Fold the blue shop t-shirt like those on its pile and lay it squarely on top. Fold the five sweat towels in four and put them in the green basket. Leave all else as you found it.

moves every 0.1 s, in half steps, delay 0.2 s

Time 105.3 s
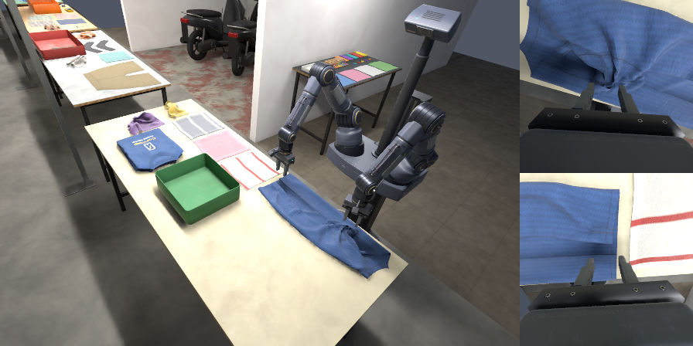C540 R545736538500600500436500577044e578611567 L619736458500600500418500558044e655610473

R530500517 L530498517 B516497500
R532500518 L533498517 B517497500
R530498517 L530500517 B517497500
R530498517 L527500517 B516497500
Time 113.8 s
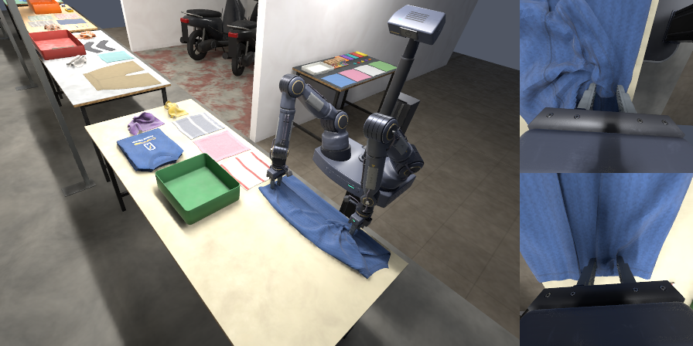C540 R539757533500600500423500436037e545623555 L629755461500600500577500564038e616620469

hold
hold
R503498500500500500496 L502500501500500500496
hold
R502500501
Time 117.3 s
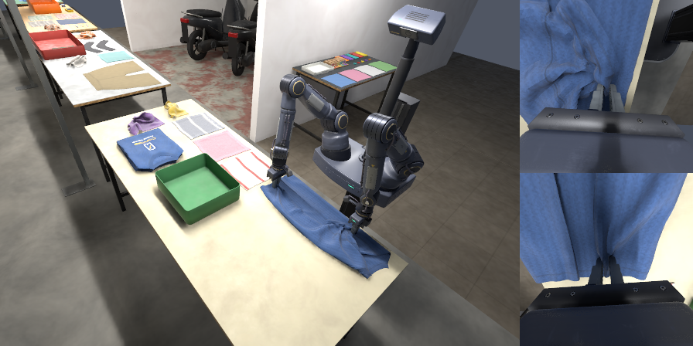C540 R539757533500600500423500436011e545623554 L629756461500600500577500564011e615620470

hold
hold
hold
L503500500500500500497
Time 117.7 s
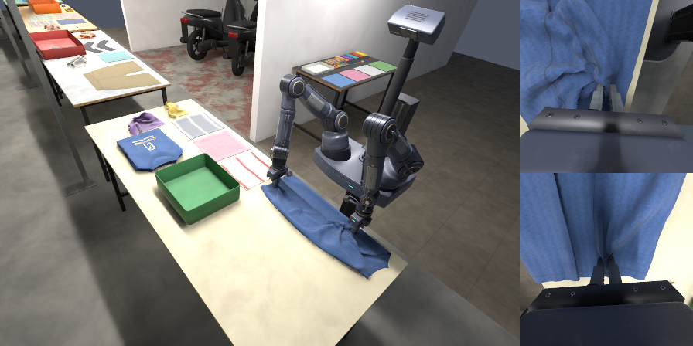C540 R539757533500600500423500436007e545623554 L629756461500600500577500564011e615620470

R502498501500500500497
L502500501500500500503
hold
hold
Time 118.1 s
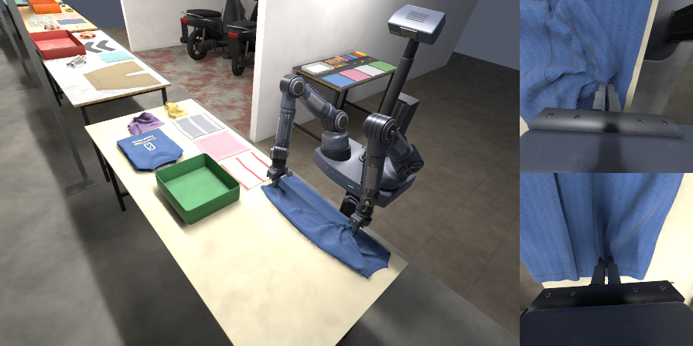C540 R539757533500600500423500436005e545623555 L629756461501600500577500564004e615620470

L503500500499500502495
hold
L502500501
hold
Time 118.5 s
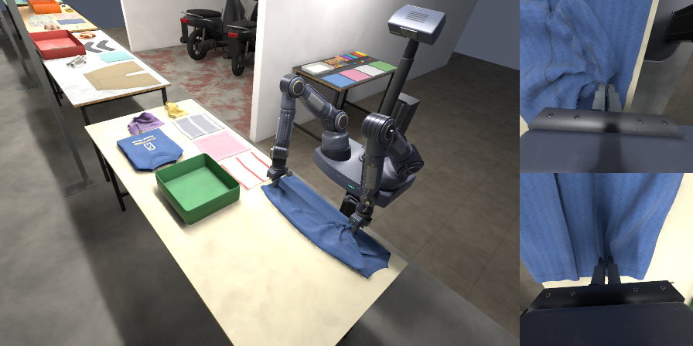C540 R539757533500600500423500436005e545623555 L629756461500600499577500564005e615621470

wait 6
L503500500
hold
hold
hold
R501490498 L498490499503500500500
R500482497 L497480497
R500478497 L497476495
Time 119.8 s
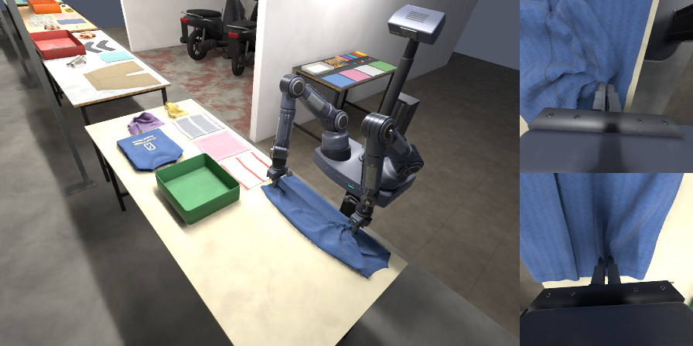C540 R539757533500600500423500436005e545623555 L629756461500600499577500564004e614621471

R500476500 L497474495
R498476499 L496474492
R500478497 L496472489499500502500e591486440
R498478499 L495472491e572488463
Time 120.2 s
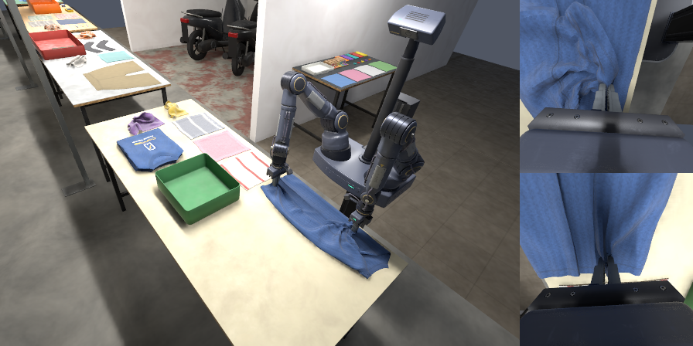C540 R539753532500600500423500436005e547620558 L628751460500600501577499564004e630614459

R499478502 L495474493e553490479
R500486500 L498484499e527496489
Le508500496
hold
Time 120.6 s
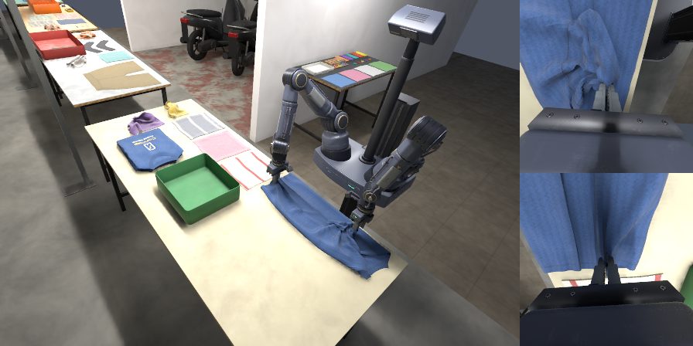C540 R538748532500600500423500436005e548617562 L627745458500600500577500564004e646611450

hold
hold
hold
R498492499 L495488493
R495486496 L489474488
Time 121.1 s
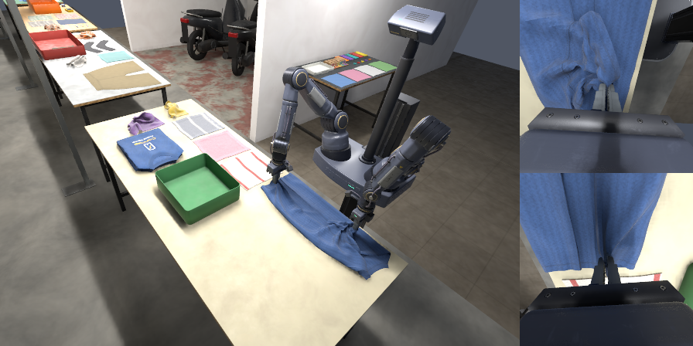C540 R538748532500600500423500436005e548617562 L627745458500600500577500564004e647611450

R494482495 L489466486
R494482495 L487464484
R494482495 L484462482
R492480494 L482460480
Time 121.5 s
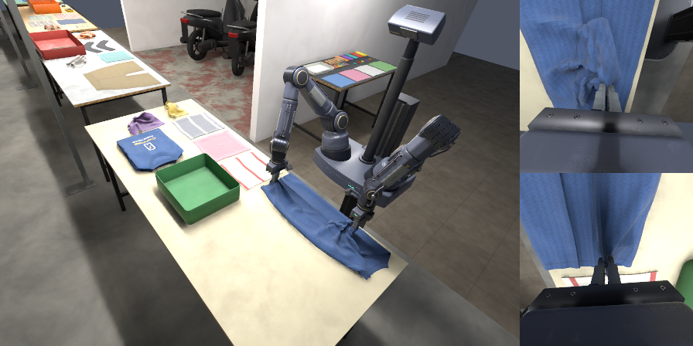C540 R537745531500600500423500436005e549616563 L624739455500600500577500564004e654609449

R491480492 L482460478
R491480492 L479458475
R491478492 L476456473
R488478490 L474454471
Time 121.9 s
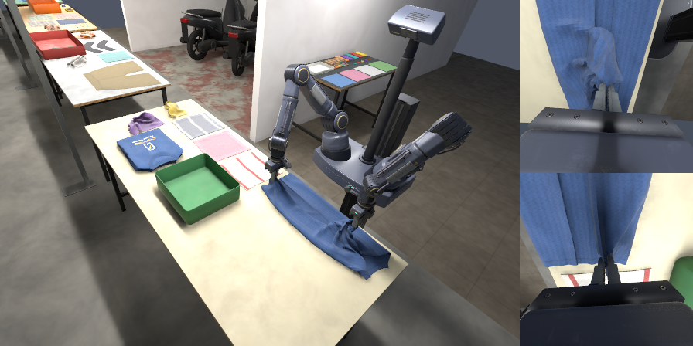C540 R535741529500600500423500436005e550615566 L620731451500600500577500564004e662606449

R485478487 L473452467
R485478487 L469454465
R481478485 L465454461
R478480482 L460454457
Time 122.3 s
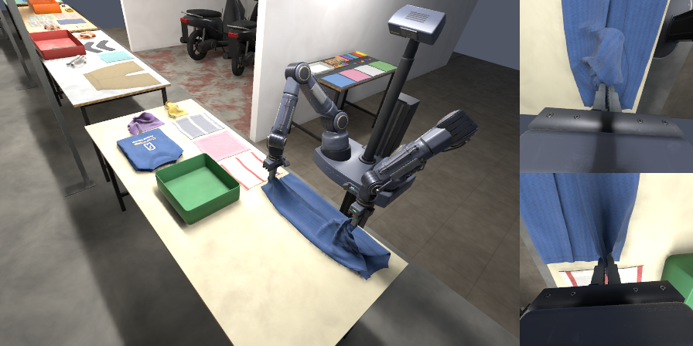C540 R532737527500600500423500436005e551614567 L614721444500600500577500564004e667605451

R475480480 L455454453
R475482480 L452458451
R474484478 L451464450
R472486477 L446466446
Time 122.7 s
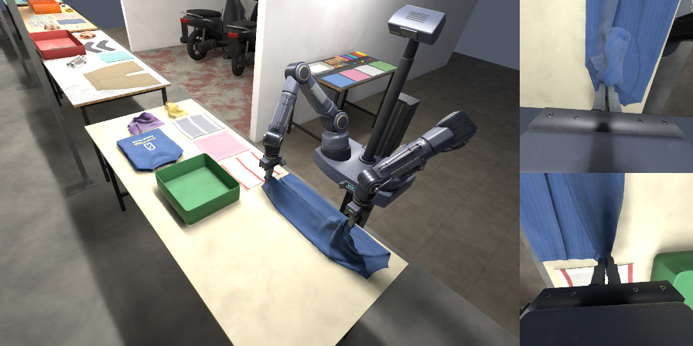C540 R527732522500600500423500436005e551614568 L605712434500600500577500564004e666605450

R471490476 L445474444
R469494475 L443482446
R469496475 L442490445496500505500
R469500475 L440498443491500508500
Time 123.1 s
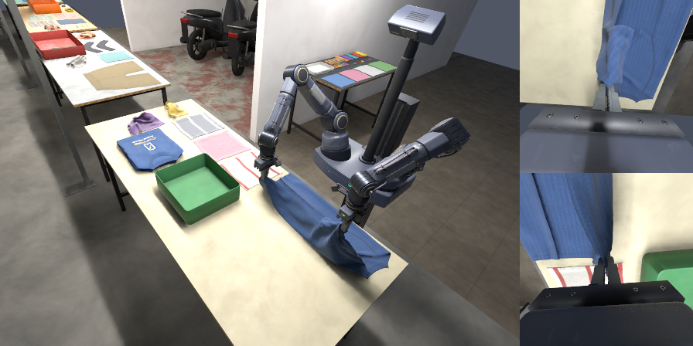C540 R521730517500600500423500436005e549616566 L594706422500600501577500564004e660609446

R469504475 L437508444488500511500
R471508476 L441514446490500512500
R471510476 L441522446490500512500
R473512476 L444528449491500511500
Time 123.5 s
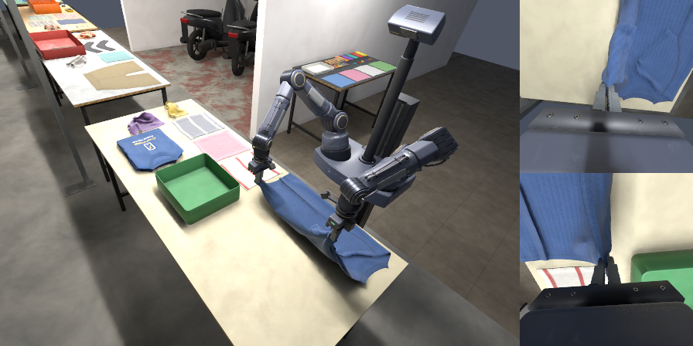C540 R514731511500600500423500436005e546620563 L580706410495600495577507563004e652616441

R472514477 L445534453491500511500
R474518478 L450538457491500511500
R477520481 L454542462491500511500
R478520482 L457544465491500511500
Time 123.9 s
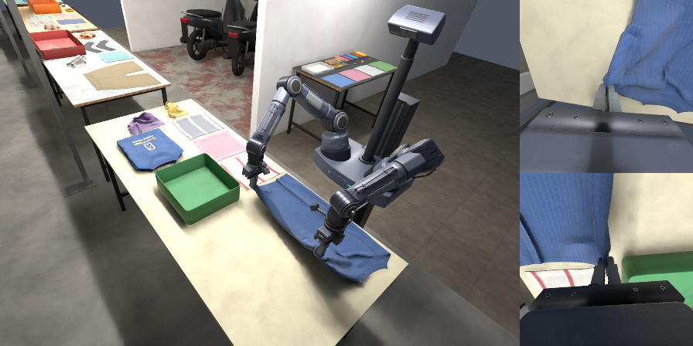C540 R508733507500600500423500436005e542625558 L570712400488599490576515563004e643625437

R480520484 L463546467491500511500
R481520485 L466546469491500511500
R483522486 L469546472492500509500
R483522486 L472548474492500509500
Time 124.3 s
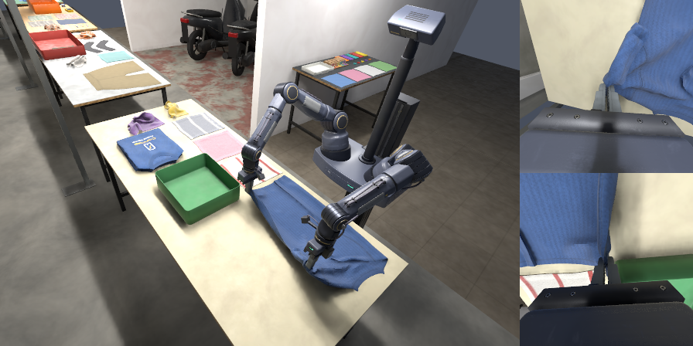C540 R503739502500600500423500436005e539632554 L559723391480597484575526562004e636634434

R485520487 L475546477492500509500
R488520490 L475546480492500509500
R489520491 L477542481494500508500
R489518491 L480540484494500508500
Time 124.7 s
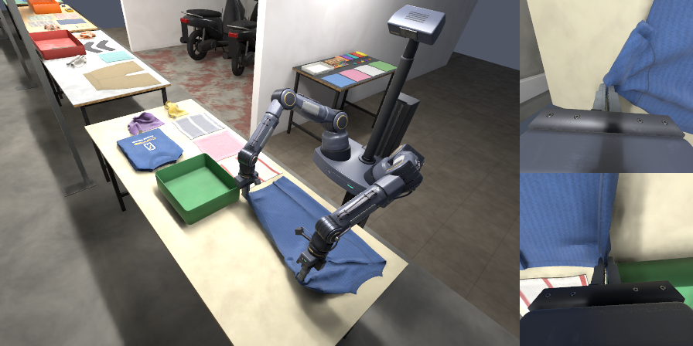C540 R499743499500600500423500436005e537638551 L553733385474594479573533560004e632643432

R489518491 L481538485494500508500
R492516491 L485534487495500506500
R495508496 L491520492
hold
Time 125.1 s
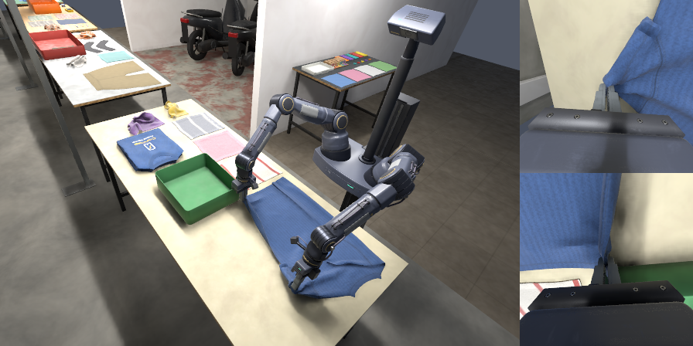C540 R497748497500600500423500436005e536643548 L548742382470592475571539558004e628652431

R502498501 L502496501499500502500
hold
hold
hold
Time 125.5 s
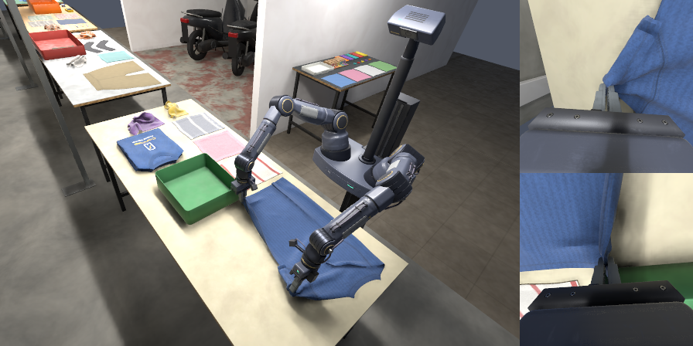C540 R496749496500600500423500436005e536644547 L547744381469591474571541558004e627655431

hold
hold
hold
L502496501
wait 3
R498500499 L504500498
R495500496 L507504495
R494500495 L508506494
